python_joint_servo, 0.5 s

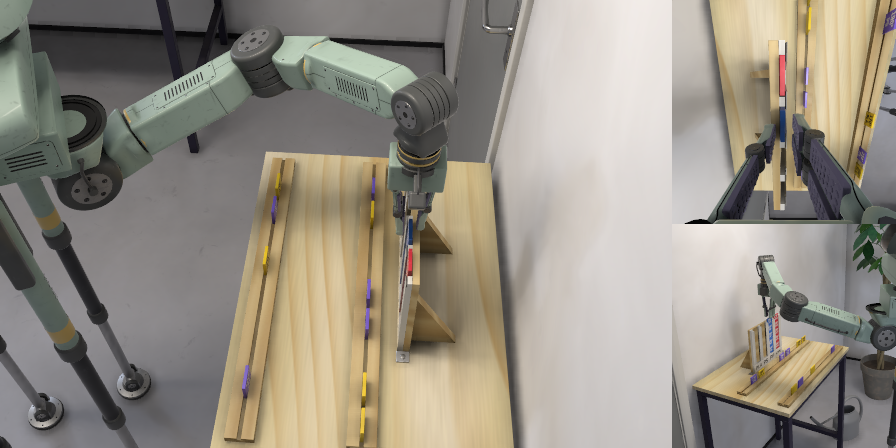R joints -10 108 75 75 76 108 43, 716 -281 254, 0 0 -100, -92 39 0, 20. Torso joints 619. Base. Camera 368 -939 1156, 20 59 -78, 95 -32 0
arm.servo_j([-0.175, 1.885, 1.310, 1.312, 1.321, 1.888, 0.757])
arm.gripper.move(0.020)
torso.move(0.619)
base.move(0.000, 0.000, 0.000)

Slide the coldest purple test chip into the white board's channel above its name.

arm.servo_j([-0.450, 1.894, 1.290, 1.573, 1.233, 1.837, 0.750])
torso.move(0.618)
